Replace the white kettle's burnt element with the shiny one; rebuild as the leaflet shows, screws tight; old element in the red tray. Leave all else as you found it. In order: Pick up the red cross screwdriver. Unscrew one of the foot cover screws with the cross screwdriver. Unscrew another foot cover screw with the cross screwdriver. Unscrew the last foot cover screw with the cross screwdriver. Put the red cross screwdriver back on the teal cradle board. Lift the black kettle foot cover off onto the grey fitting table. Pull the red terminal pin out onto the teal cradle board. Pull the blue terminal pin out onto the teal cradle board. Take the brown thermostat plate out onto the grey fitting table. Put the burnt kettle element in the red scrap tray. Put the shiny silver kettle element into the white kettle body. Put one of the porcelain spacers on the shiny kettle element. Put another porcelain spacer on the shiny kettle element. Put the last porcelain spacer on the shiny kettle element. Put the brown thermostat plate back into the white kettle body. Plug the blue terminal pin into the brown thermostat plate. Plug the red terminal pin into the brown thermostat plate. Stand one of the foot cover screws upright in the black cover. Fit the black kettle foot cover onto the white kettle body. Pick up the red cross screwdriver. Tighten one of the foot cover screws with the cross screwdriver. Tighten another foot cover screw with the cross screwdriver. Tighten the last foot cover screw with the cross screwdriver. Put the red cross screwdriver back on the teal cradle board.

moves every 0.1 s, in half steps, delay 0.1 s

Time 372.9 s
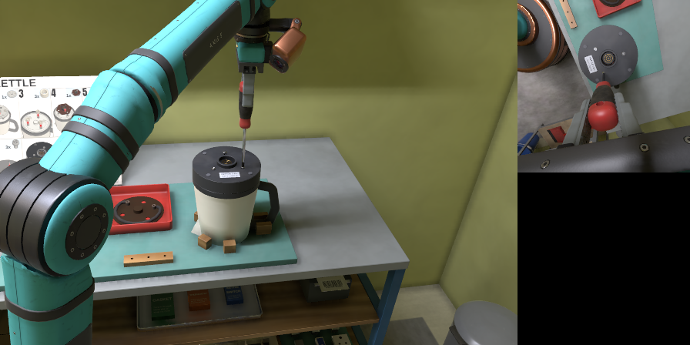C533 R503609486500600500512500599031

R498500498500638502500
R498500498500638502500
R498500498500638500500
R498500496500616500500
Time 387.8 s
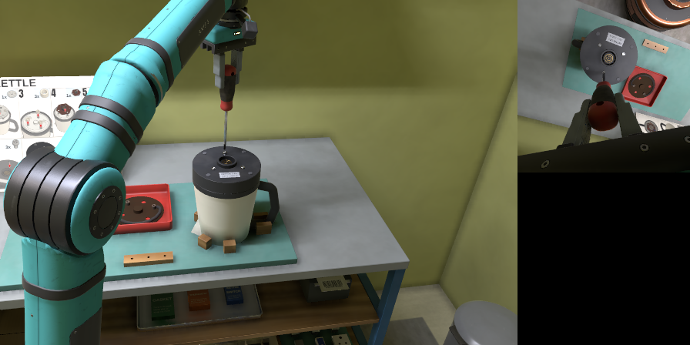C533 R493607500500600501433500426031

R498496498500364500500
R498498496500364500500
R500498496500368500500
R500504496500402500500
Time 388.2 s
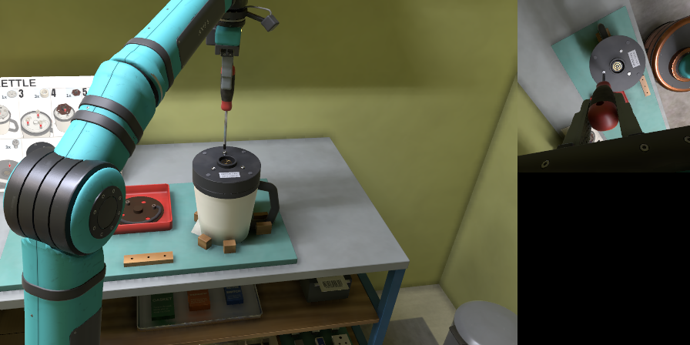C533 R493607500500600501519501402031

R500512498
R498512498500516500500
R498506496500576500500
R498500496500614500500
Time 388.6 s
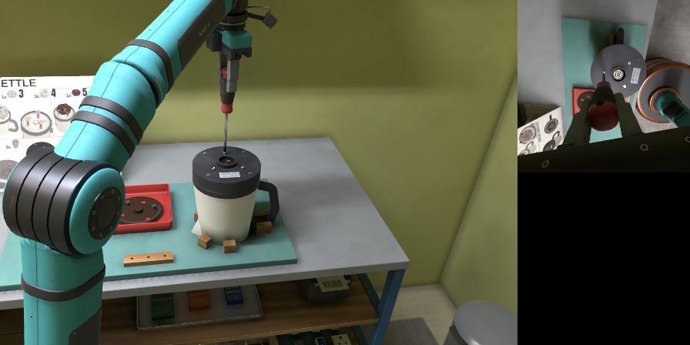C533 R493608500500600500540500408031

R500500496500630500500
R500500496500636500500
R500500496500636500500
R498500496500636500500
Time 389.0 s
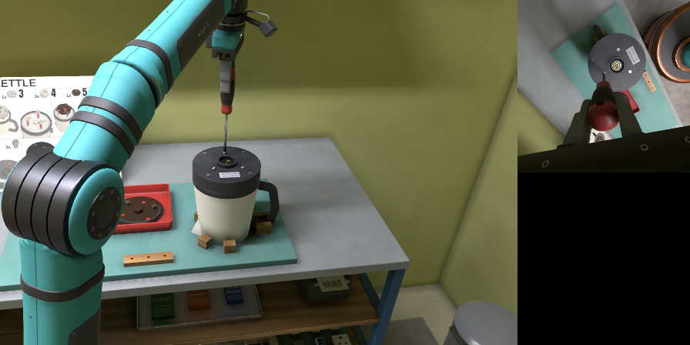C533 R493608500500600500465500406031

R498500496500636500500
R498500496500636500500
R500500496500636502500
R500500496500636502500
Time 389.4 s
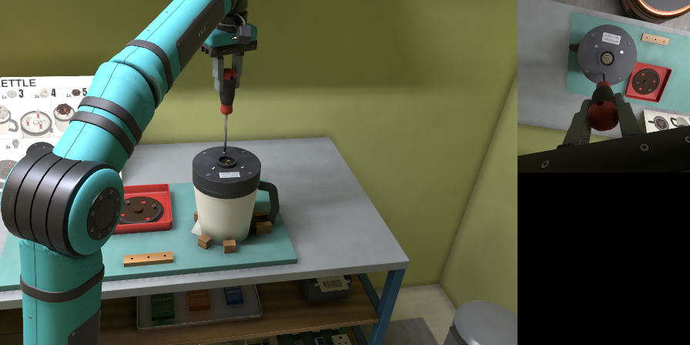C533 R493609500500600500412500452031

R498500498500638502500
R498500498500638500500
R498500498500636500500
R498500496500636500500
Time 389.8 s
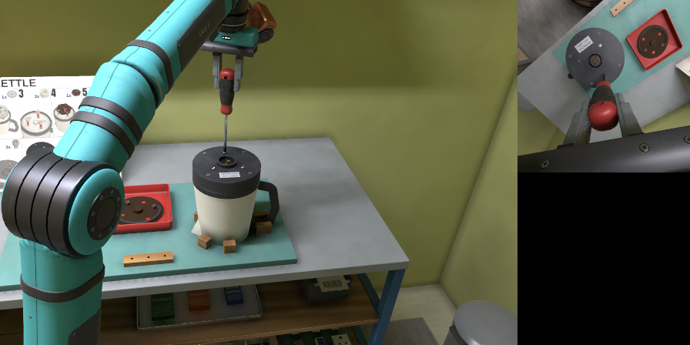C533 R493609500500600500409500541031

R498500496500636500500
R498500496500636500500
R498500498500636502500
R500500498500636502500
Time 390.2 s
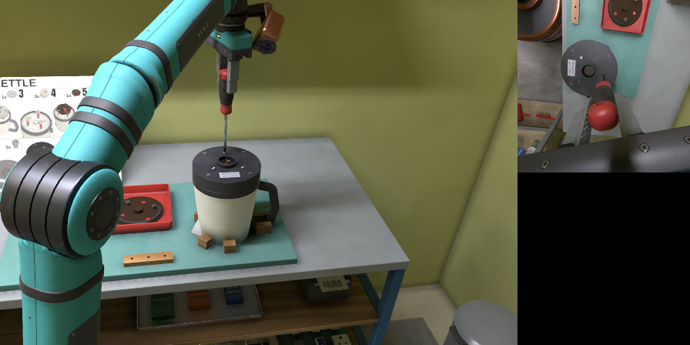C533 R493609500500600501457500590031

R500500498500636502500
R498500498500638500500
R498500498500638500500
R498500498500636500500
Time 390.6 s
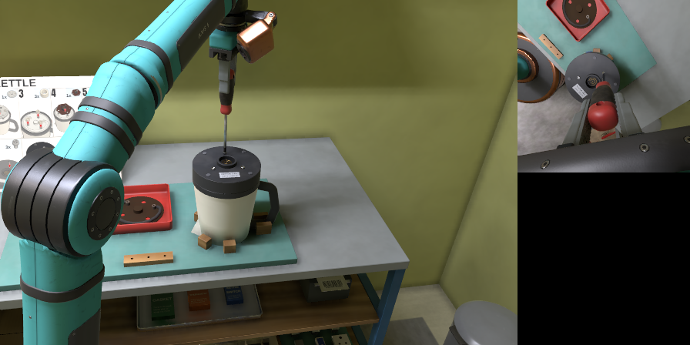C533 R493609500500600500537500593031

R500500496500636502500
R500500496500608502500
R500500496500564502500
R498500498500526500500
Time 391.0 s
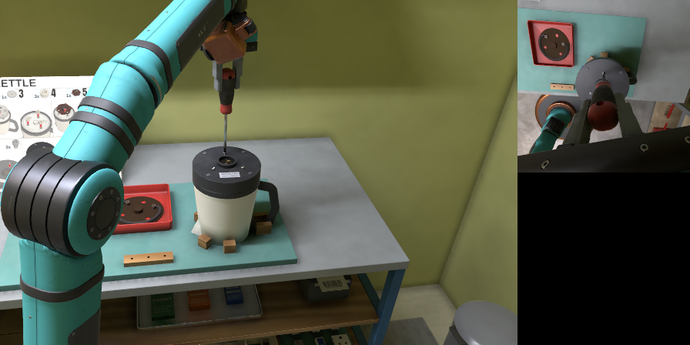C533 R493609500500600500592500540031

hold
hold
hold
R500490496
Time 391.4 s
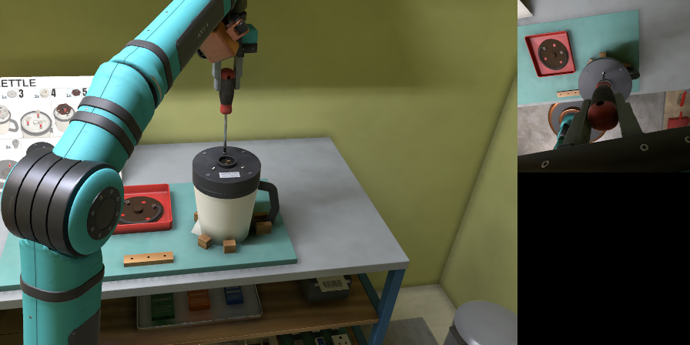C533 R493609500500600500596500529031

R500482496500492500500
R500480496500454500500
R498486496500412500500
R498494496500380500500
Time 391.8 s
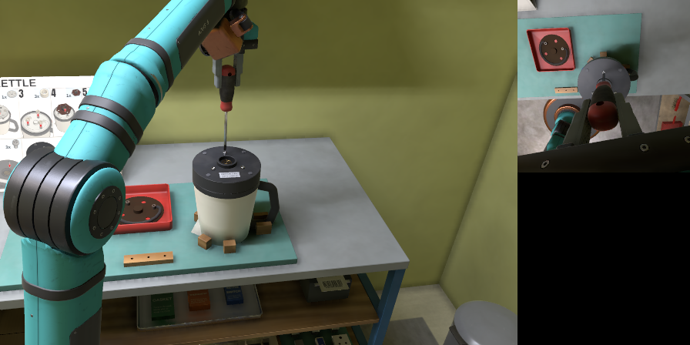C533 R493606500500600500586500550031

R500498496500368500500
R500498496502366500500
R500498498502366498500
R498496498502364498500
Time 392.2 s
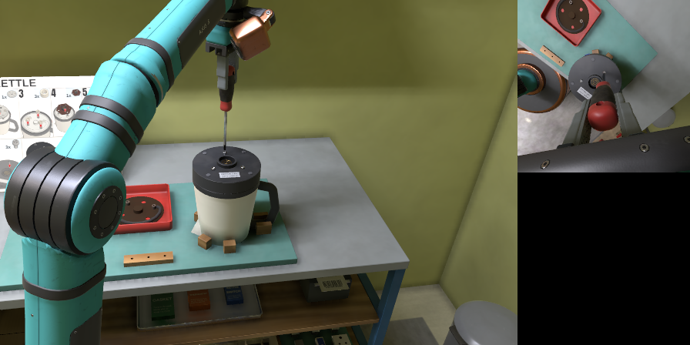C533 R493607500499600500534500594031

R498496498500364498500
R500496496500364500500
R500496496500364500500
R500496496502364500500
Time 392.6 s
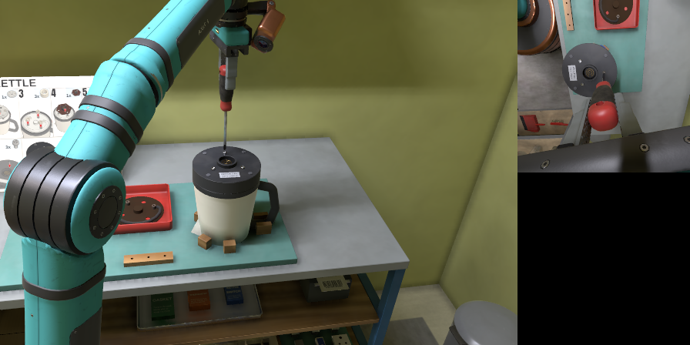C533 R493607500500600500446500584031

R498496496502364500500
R498498498502366500500
R500498498500366500500
R500498498500364500500
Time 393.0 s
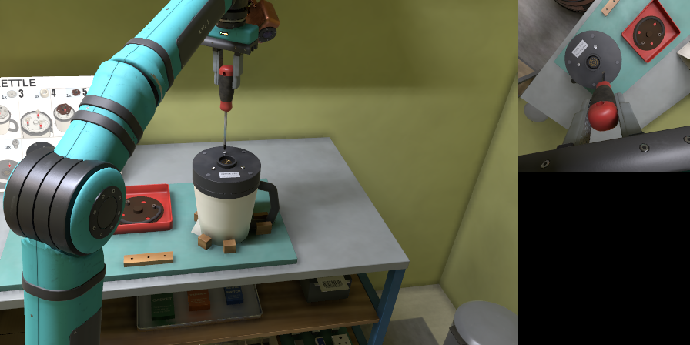C533 R493607500500600500404500528031

R500496496500364500500
R498496496502364500500
R498496496502364500500
R498496496502364500500
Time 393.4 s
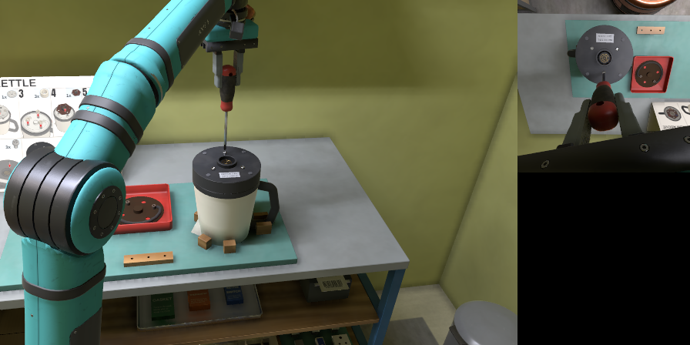C533 R493607500500600500419500441031

R500496498500364500500
R500496498500364500500
R500496498500364500500
R498498496500366500500
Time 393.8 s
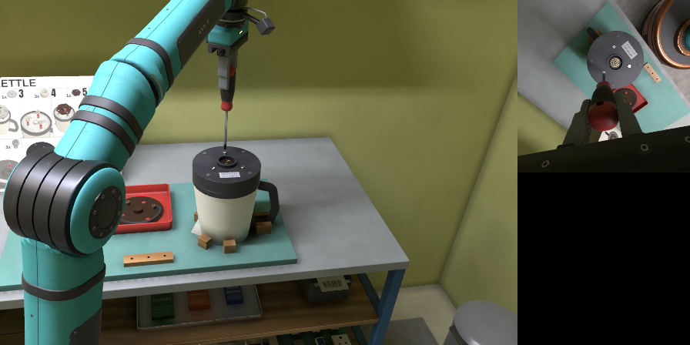C533 R493607500500600501488501401031

R498498496500368500500
R498504496498402500500
R500512496
R500514498500516500500
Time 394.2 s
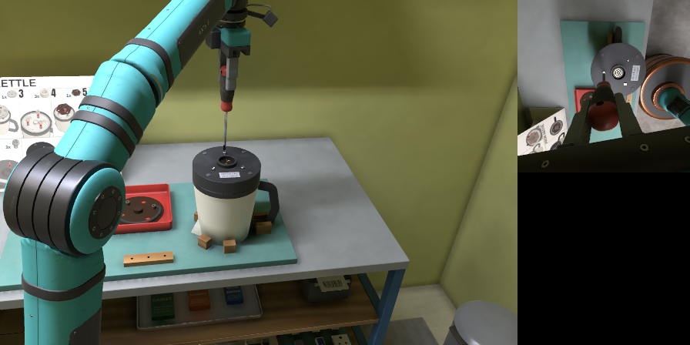C533 R493608500500600500548500412031

R500506498500576500500
R498502496500616500500
R498500496500630500500
R498500496500634500500
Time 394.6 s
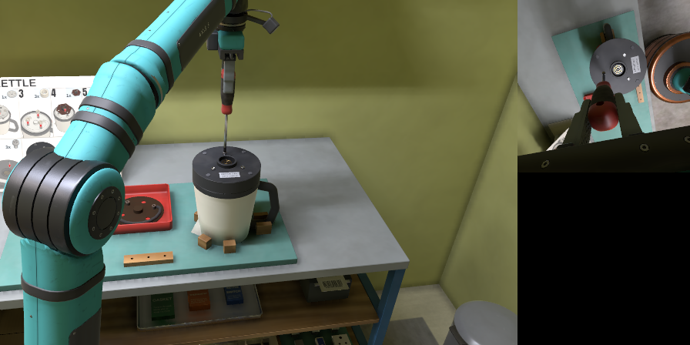C533 R493609500500600500505500400031

R500500496500636500500
R500500496500638500500
R500500496500638500500
R498500496500636500500
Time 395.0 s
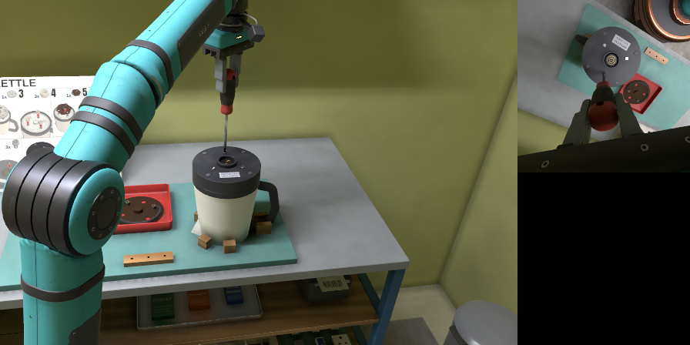C533 R493609500500600500424500435031

R498500496500636500500
R498500496498636500500
R498500496498636500500
R498500496498636500500
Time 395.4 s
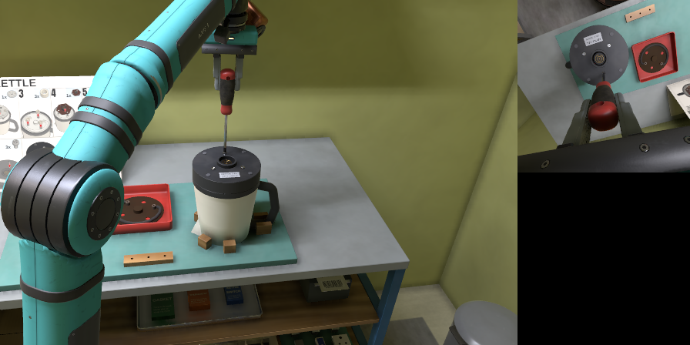C533 R493609500500600500401500511031

R498500496500638500500
R498500496500638500500
R498500496500638502500
R498500498498636502500
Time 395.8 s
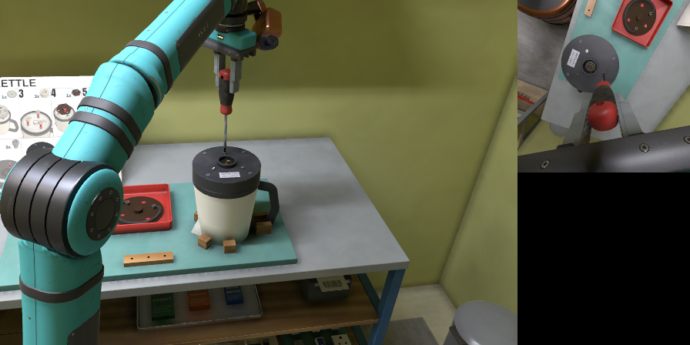C533 R493609500500600501440500580031

R498500498498636502500
R498500498498636502500
R498500496500636500500
R498500496500636500500
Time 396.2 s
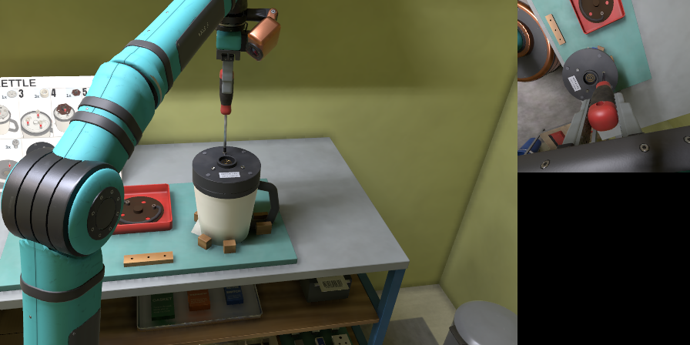C533 R493609500500600500507500600031

R498500496500638502500
R500500498500638502500
R500500498500636502500
R498494498500608502500
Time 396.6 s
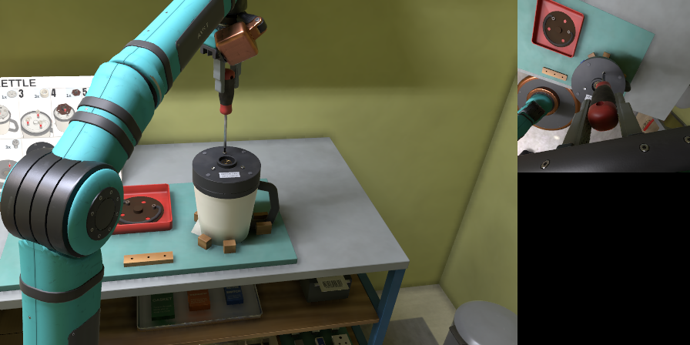C533 R493609500500600500584500555031

R498484496500564500500
R498480496500498500500
R498484496502434500500
R500492496502390500500
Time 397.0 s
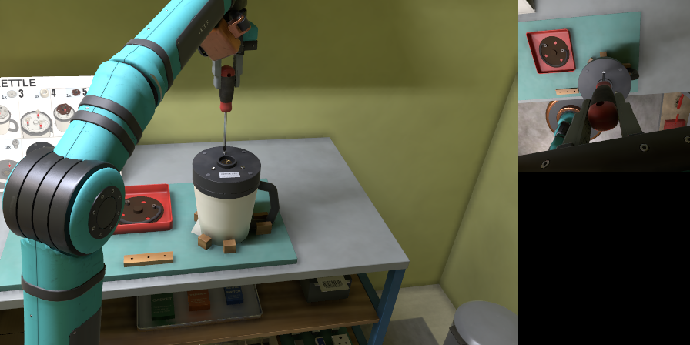C533 R492607500500600500590500545031

R500496496500372500500
R500496496500366498500
R500496498500366498500
R500498498500364498500
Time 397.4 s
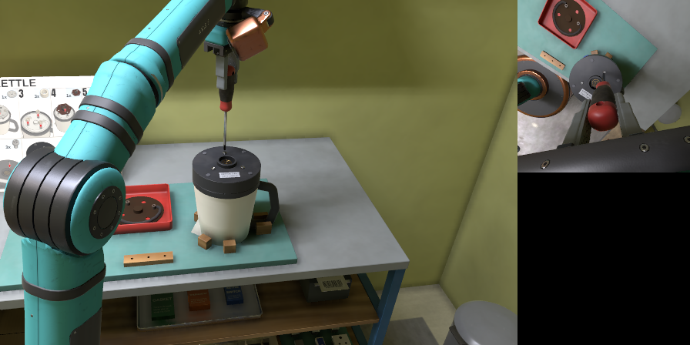C533 R493607500500600500532500595031

R500498498500364500500
R500498496500364500500
R498496496502366500500
R498496496502366500500
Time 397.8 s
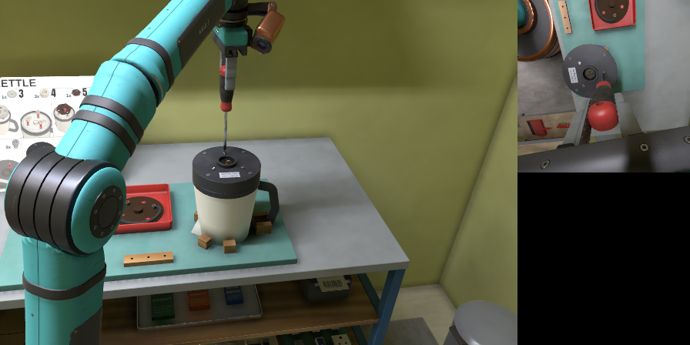C533 R493607500500600500453500588031

R498496496502364500500
R500496498502364500500
R500496498502364500500
R500496498502364500500
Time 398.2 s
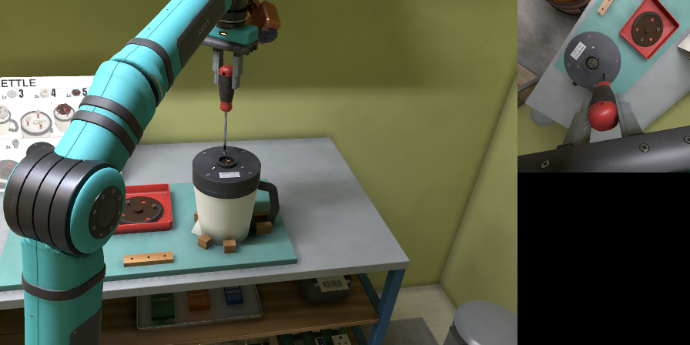C533 R493607500500600500407500536031

R498498496500364500500
R498498496500364500500
R498496496500366500500
R500496498500366500500
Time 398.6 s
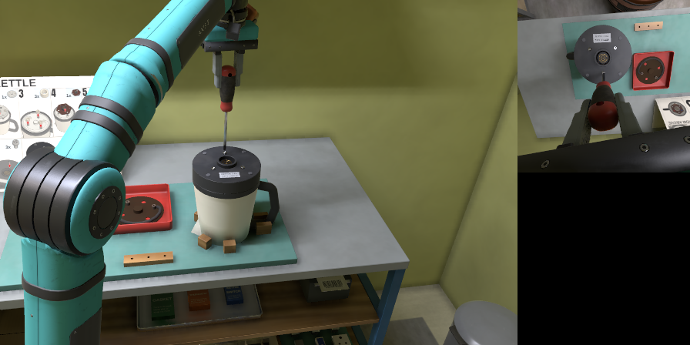C533 R493607500500600500410500456031

R500496498500364500500
R500498498500364500500
R498496496500364500500
R498502496500364500500
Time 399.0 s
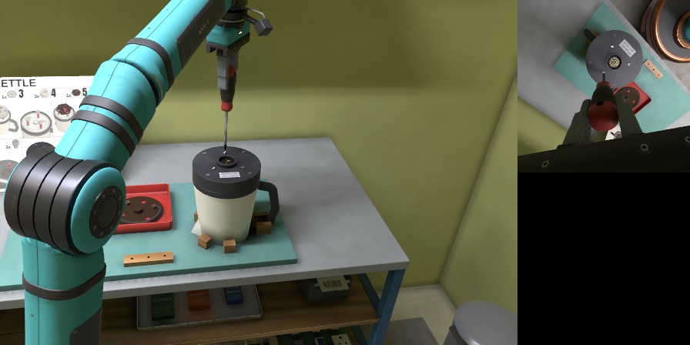C533 R493607500500600500480500402031

R498510496500364500500
R500514496500386500500
R500508496500428500500
hold
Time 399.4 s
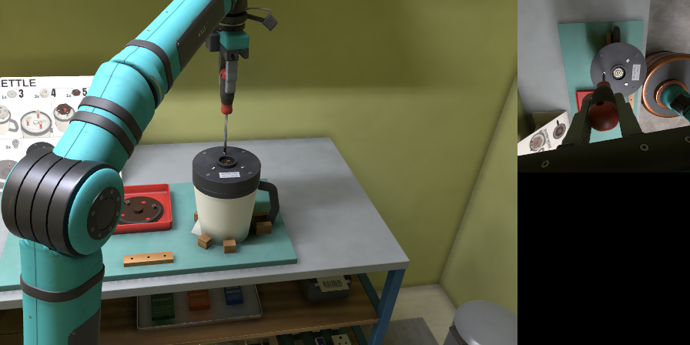C533 R493609500500600500543500410031

hold
hold
hold
R498500498500546500500
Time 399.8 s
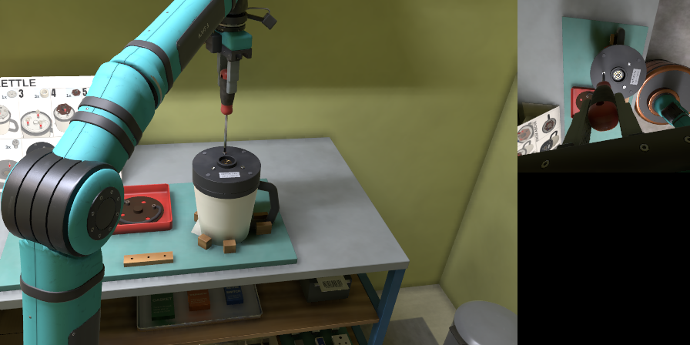C533 R493609500500600500550500413031

R498500498500590500500
R498500498500624500500
R500500496500634500500
R500500496500638500500
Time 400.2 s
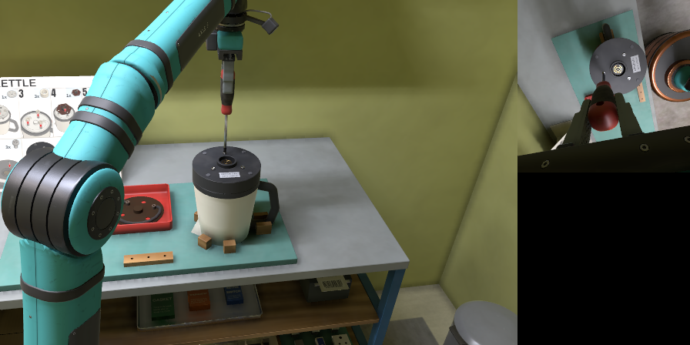C533 R493609500500600500502500400031

R500500496500638500500
R500500496500638500500
R498500496500638500500
R498500496500638500500
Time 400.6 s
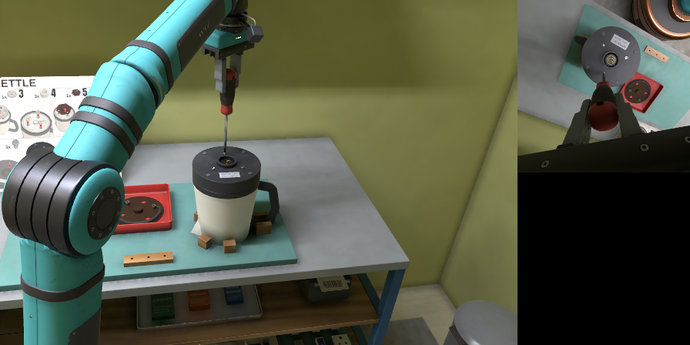C533 R493609500500600500422500438031

R498500496500638500500
R498500496500638500500
R500500496500638500500
R498500498500638500500
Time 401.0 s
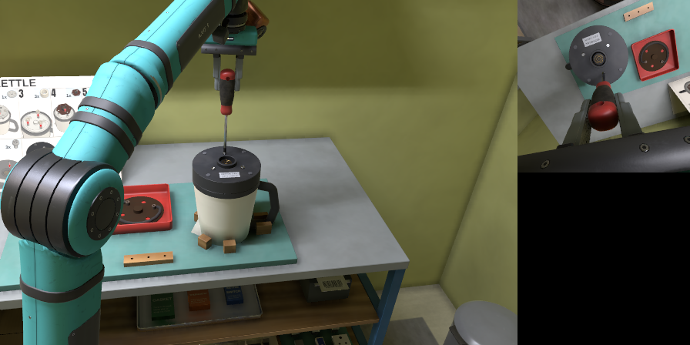C533 R493609500500600501401500514031

R498500498498638500500
R498500498498638500500
R498500496500638502500
R498500496500638502500
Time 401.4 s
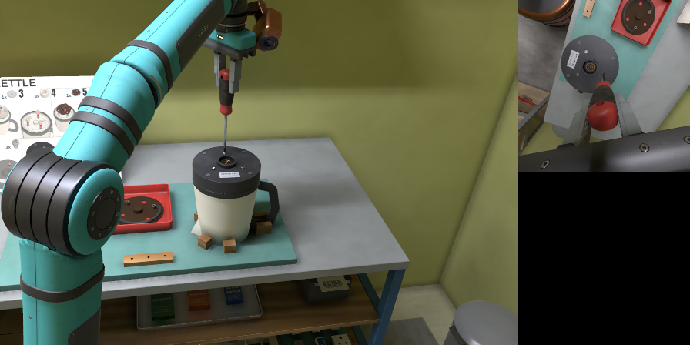C533 R493609500500600500443500582031

R498500496500638500500
R498500498498638500500
R498500498498638502500
R500500496500638502500
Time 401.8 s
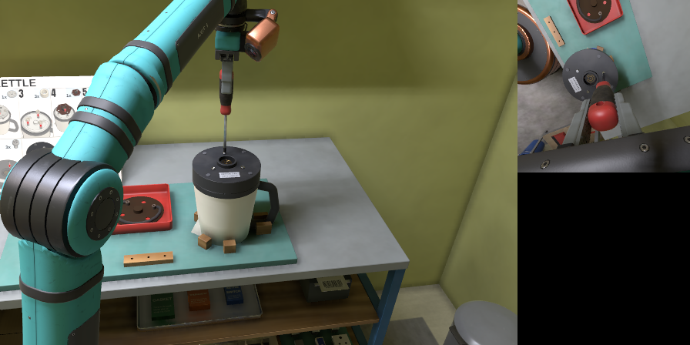C533 R493609500500600500521500598031

R500500496500638502500
R498500496500638500500
R498500498500636500500
R498492498500602502500
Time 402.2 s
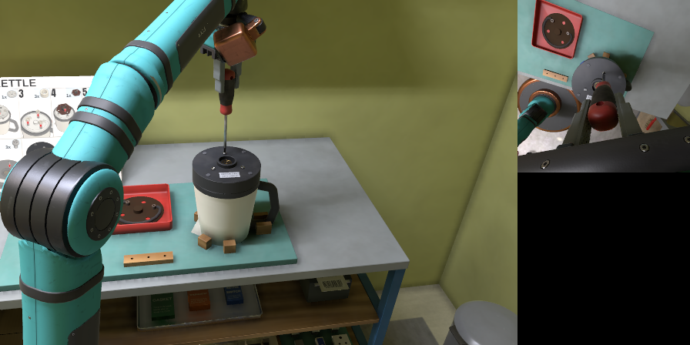C533 R493609500500600500585499552031

R500482498500554502500
R500480496500484502500
R498486496500424500500
R498494496500386500500
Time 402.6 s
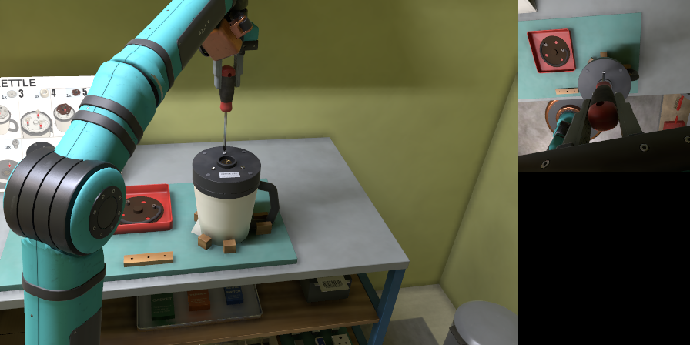C533 R493607500499600500591501540031

R500498498500370498500
R500498496502366498500
R500496496502364498500
R498496496502364498500
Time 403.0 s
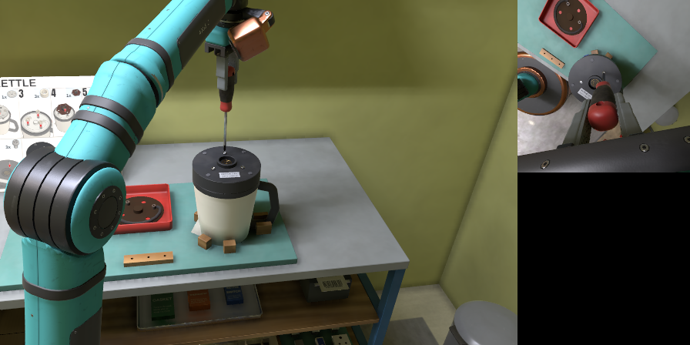C533 R493607500500600500528500596031

R500496498500364498500
R500496498500364500500
R500496496500366500500
R500496496500366500500
